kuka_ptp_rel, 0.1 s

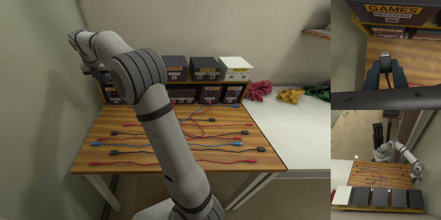R joints -20 28 68 -13 65 35, 699 189 1014, 37 -8 -93, -20 -98 0, 20. Torso joints 319. Base. Head -21 41. Camera 2 119 1359, 70 -27 -66, -36 -93 0

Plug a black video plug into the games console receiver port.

PTP_REL {A1 0.77, A2 2.17, A3 -2.73, A4 -0.26, A5 1.00, A6 1.49}
GRIP(0.0)
